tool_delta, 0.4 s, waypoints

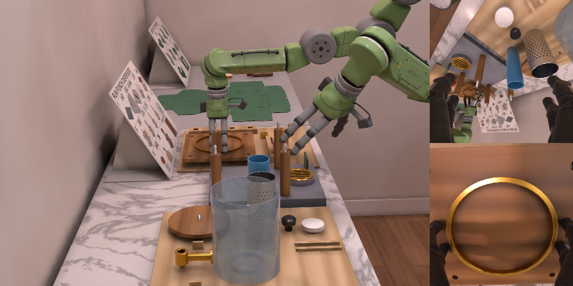R -13 652 1751, 0 100 0, -1 0 -100, 126, tips 19 -87 138, 18 87 138, -18 87 138, -18 -87 139. L 196 455 1252, -40 82 41, -72 0 -70, 126, tips 18 74 146, 18 -74 147, -18 -74 147, -18 74 146. Base. Camera 697, -1 35 94, 100 4 0

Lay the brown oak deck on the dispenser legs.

R500500500500500500499t500507505i500492506m500493505r500509506 L500500500t500499501i500500500m500500500r500500500 B500500500
